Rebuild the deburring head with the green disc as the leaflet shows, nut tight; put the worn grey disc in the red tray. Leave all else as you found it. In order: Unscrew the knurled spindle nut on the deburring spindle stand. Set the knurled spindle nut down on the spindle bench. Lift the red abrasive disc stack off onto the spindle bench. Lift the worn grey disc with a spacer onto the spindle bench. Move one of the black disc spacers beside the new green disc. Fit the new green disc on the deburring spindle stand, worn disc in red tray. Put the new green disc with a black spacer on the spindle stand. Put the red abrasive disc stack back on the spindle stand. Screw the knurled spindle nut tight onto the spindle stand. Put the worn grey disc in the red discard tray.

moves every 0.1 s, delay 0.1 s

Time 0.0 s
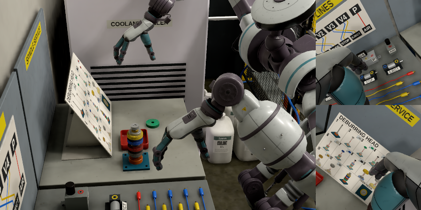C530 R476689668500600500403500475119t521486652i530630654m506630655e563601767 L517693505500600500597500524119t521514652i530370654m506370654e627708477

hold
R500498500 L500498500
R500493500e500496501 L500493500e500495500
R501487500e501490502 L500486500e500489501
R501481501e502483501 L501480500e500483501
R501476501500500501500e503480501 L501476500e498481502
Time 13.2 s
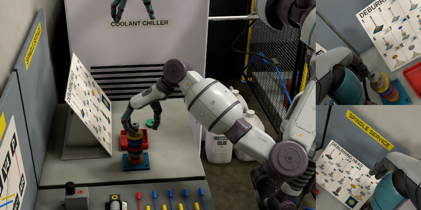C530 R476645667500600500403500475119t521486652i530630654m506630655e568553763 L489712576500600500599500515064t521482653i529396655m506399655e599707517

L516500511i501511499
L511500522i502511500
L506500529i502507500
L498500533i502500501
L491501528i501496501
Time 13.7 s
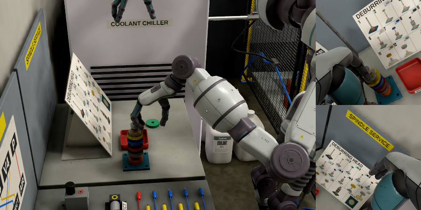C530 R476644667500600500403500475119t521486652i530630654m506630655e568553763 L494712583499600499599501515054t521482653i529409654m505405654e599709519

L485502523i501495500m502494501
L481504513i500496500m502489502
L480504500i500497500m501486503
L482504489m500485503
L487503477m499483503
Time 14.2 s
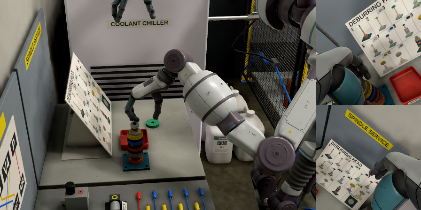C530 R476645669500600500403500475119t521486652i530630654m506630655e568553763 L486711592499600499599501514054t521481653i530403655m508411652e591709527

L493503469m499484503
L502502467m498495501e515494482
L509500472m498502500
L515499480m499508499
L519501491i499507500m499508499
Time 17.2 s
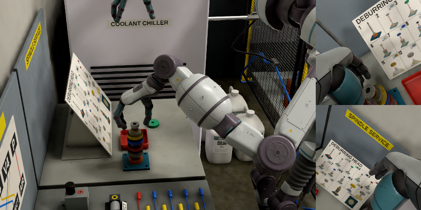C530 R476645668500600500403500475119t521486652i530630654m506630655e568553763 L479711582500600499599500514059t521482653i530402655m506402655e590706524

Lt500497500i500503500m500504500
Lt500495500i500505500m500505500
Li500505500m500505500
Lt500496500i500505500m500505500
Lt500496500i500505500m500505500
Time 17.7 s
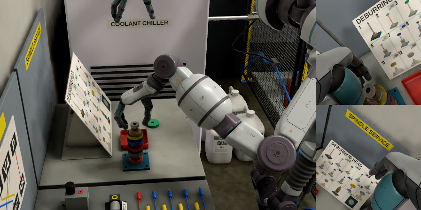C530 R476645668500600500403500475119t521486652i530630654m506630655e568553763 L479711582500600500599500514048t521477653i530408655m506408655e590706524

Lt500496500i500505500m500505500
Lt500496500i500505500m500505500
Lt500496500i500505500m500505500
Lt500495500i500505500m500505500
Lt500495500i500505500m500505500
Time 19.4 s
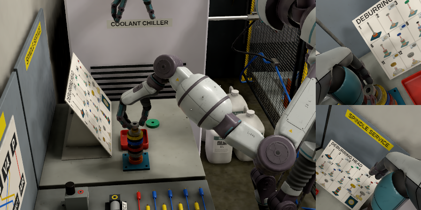C530 R476645668500600500403500475119t521486652i530630654m506630655e568553763 L479711582500600500599500514024t521465653i530420655m506421655e590706524

L500499500i500507498
Lm500504498
Lt501491498
hold
Lm500503499
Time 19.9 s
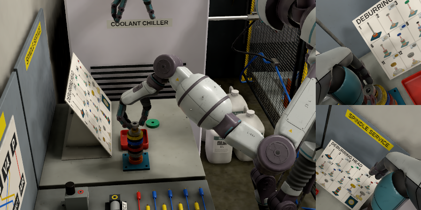C530 R476645668500600500403500475119t521486652i530630654m506630655e568553763 L479711582500600500599500514024t522465653i530420654m506422654e590706524

L500495500
L500486500t501490498i499507498
L501478502
L504474505i499508498
L508480510500501500500t501489497
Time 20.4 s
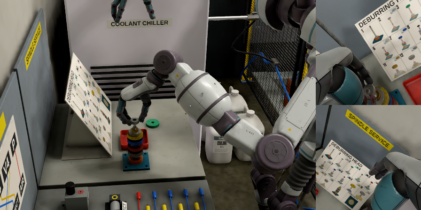C530 R476644668500600500403500475119t521486652i530630654m506630655e568553763 L479705582500600500599500514024t522465653i530420654m505422654e587703524

L512492515500503500500
L516508519500506500500
L520520523500510500500
L523527526500513499500
L525531529500513499500
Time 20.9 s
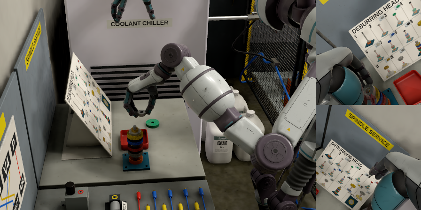C530 R476645668500600500403500475119t521486652i530630654m506630655e568553763 L487706592499600499600501503023t522465653i530420654m505422654e590707525

L526533531501512500500e519516499
L527535531501511500500e520516500
L527534531500511500500
L527534532500512500500
L527535532501512499500
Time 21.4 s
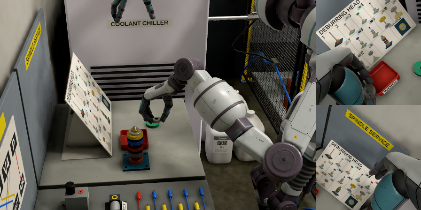C530 R476644668500600500403500475119t521486652i530630654m506630655e568553763 L500722607499600499599501483023t522465653i530420654m505422654e598714525

L527534531501512499500
L524533528501511500500
L520532523500509500500
L514531516500506500500t500490498
L507530509501503500500
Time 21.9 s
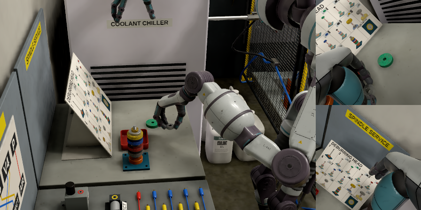C530 R476645668500600500403500475119t521486652i530630654m506630655e568553763 L513740622500600499593500463023t522465653i530420654m505422654e607722528

L503524503
L501511500
hold
hold
hold
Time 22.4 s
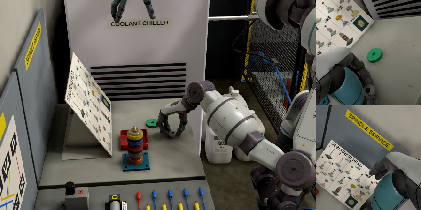C530 R476644668500600500403500475119t521486652i530630654m506630655e568553763 L515750624500600500592500461024t521465653i530421654m505422654e612725529

L500501500
L500503500
L500504500
L500504500
L500504500
L500505500
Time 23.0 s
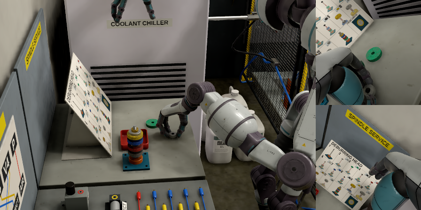C530 R476645668500600500403500475119t521486652i530630654m506630655e568553763 L515751625500600500592500461024t521465653i530421654m505422654e613726530

L500505500
L500499500
hold
hold
hold
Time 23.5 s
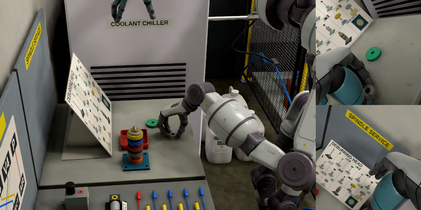C530 R476645668500600500403500475119t521486652i530630654m506630655e568553763 L515752625500600500592500461024t521465653i530421654m505422654e613726530

L500500500
hold
Lt501493499i500505499m501502500
Lt500499500i500501500m500501500
L500499500t500501500i500499500m500499500
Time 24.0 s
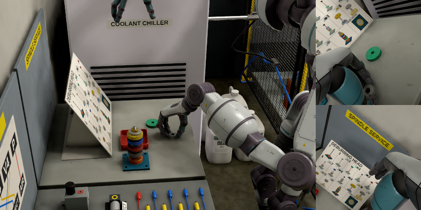C530 R476644668500600500403500475119t521486652i530630654m506630655e568553763 L515752625499600500592500461024t521466653i530421655m506422655e613726530

hold
Lt500501500i500499500m500499500
Li500499500m500499500
Lt500504500i500496500m500495500
Lt501507500i500492500m500491500
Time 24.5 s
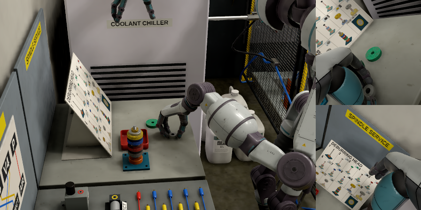C530 R476644668500600500403500475119t521486652i530630654m506630655e568553763 L515752625500600500592500461030t520469653i530418655m505419655e612726530

L500498500t501509500i500489500m500488500
L500496500t501510500i500489500m500488500
L500492500t500511500i500489500m500489500
L500485500t500511500i500489500m500489500
L498475497t500511500i500489500m500489500
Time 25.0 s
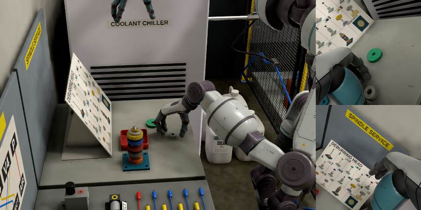C530 R476645668500600500403500475119t521486652i530630654m506630655e568553763 L515749625499600500592501461060t521482653i530402655m505402655e612725530

L492465490500499500500i500492500
L484461482500498499500
L476463473500498499500
L472466467500497500500
L470468465500496500500
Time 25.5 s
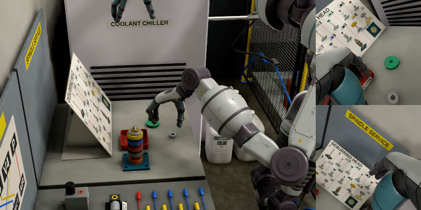C530 R476644668500600500403500475119t521486652i530630654m506630655e568553763 L507731615500600500593500463078t521491653i530393655m505393655e604719526

L471468465500496500500
L471467465500497500500
L471467465500497500500
L470467465499497500500
L471470466499496500500
